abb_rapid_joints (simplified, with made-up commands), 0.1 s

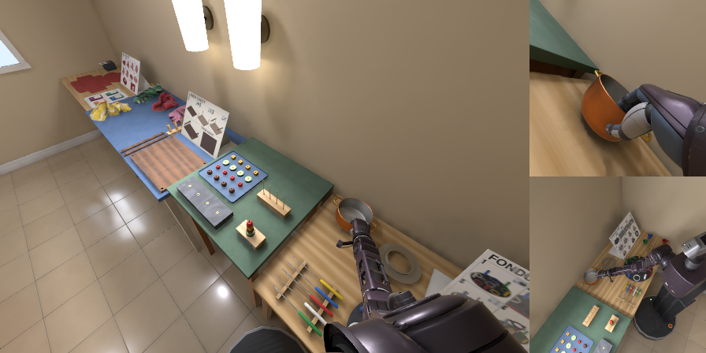R joints 0 20 26 52 27 -1 -7, 404 -504 62, 34 -25 -91, 73 -54 42, 13, tips 13 25 105, 18 51 106, 3 51 105, -10 51 102, -23 62 91. Torso joints 902. Base. Head -17 47. Camera 126 -27 823, 65 -20 -73, -29 -96 0
MoveAbsJ [0.0,19.8,25.5,52.3,26.9,-0.5,-6.9], v10, fine, tool0;
g_MoveTo 13.1;
Set_thumb [13.1,25.5,104.7];
Set_index [17.6,50.9,105.5];
Set_middle [3.5,51.4,105.1];
Set_ring [-10.3,51.4,102.4];
Set_little [-23.0,62.3,91.4];
Set_torso [902.5];
Set_base [0.0,0.0,0.0];
Set_head [-17.2,47.1];

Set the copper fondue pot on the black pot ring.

MoveAbsJ [-0.1,19.7,25.6,52.4,26.9,-0.5,-6.9], v10, fine, tool0;
g_MoveTo 4.2;
Set_thumb [12.6,30.4,104.7];
Set_index [17.6,44.9,105.5];
Set_middle [3.5,46.5,105.1];
Set_ring [-10.3,47.8,102.3];
Set_little [-22.9,61.1,91.4];
